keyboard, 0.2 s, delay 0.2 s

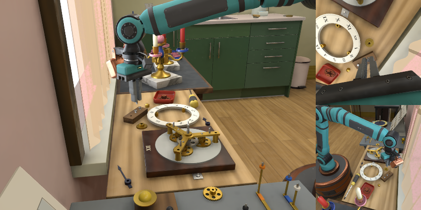R -81 319 820, 0 100 0, -69 0 -73, 9. Camera 417, -1 39 92, 100 3 0

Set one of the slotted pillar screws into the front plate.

> d28 f1 s21 q21 x9
